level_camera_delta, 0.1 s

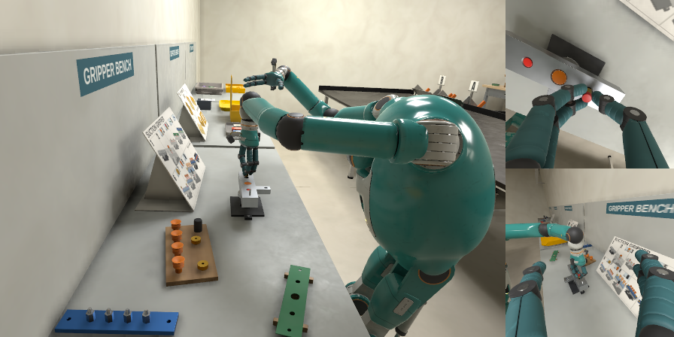R 50 157 1373, -40 13 -91, -92 -3 40, 126, tips 0 -75 146, 12 74 147, -12 74 147. L 0 420 1107, -2 100 -4, -49 2 87, 4, tips 0 10 145, 12 -12 146, -12 -10 147. Base. Camera 536, 2 35 94, 100 -5 0

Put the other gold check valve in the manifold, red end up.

R500500500 L500502500500500500496t500497498i500502500m500503499 B500500500
